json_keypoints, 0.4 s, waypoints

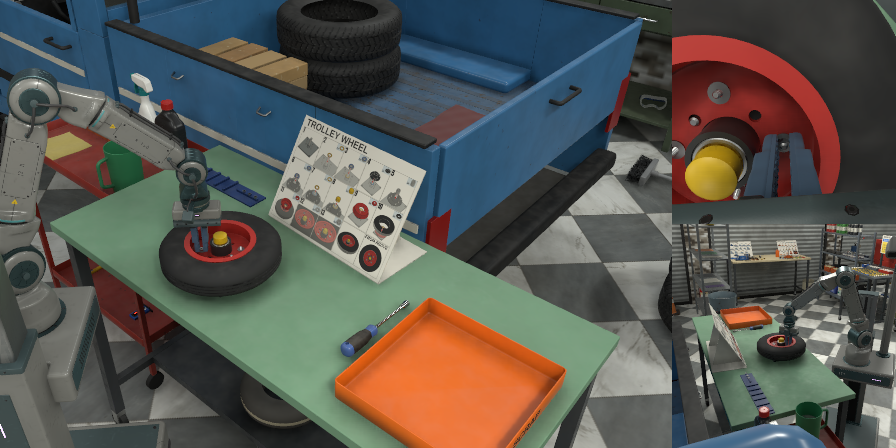R 186 -399 954, 0 0 -100, 2 100 0, 9. Base. Camera -1163 -579 1939, 82 -9 -57, -10 -99 1
{"arm": {"points": [185.6, -398.8, 1073.7, 185.3, -413.6, 953.7, 185.9, -384.6, 953.7]}, "base": [0.0, 0.0, 0.000]}

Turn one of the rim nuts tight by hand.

{"arm": {"points": [185.4, -398.7, 1073.6, 176.8, -404.4, 953.6, 193.6, -393.5, 953.6]}, "base": [0.1, -0.1, 0.000]}
